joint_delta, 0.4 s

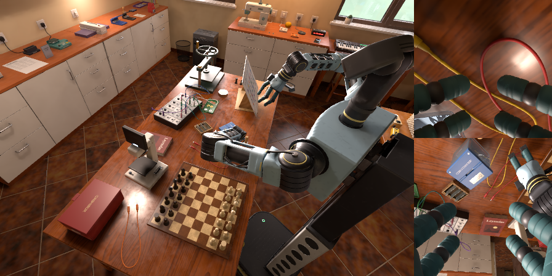R joints 108 63 -94 128 94 -71 -66, 441 -138 1146, 32 30 -90, -68 73 0, 48, tips 19 -32 131, 19 32 131, -19 32 131, -19 -32 131. L joints 74 18 -114 87 -116 57 157, 448 38 810, 15 -4 -99, 27 96 0, 20, tips 19 18 109, 19 -18 109, -19 -18 109, -19 18 109. Torso joints 781. Base. Camera -9 654 1734, 50 -48 -72, -65 -76 5

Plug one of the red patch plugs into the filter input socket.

L440467478417447437507500
